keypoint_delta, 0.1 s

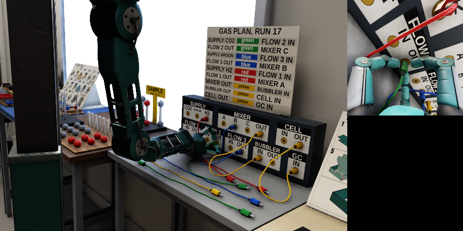R 185 411 1314, 77 10 63, 57 -56 -60, 28, tips 0 -22 136, 19 11 136, -19 11 136. Base. Camera 456, 1 22 98, 100 -3 0

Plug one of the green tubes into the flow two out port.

R499501500496502504503495496t500495501i501501501m496503502
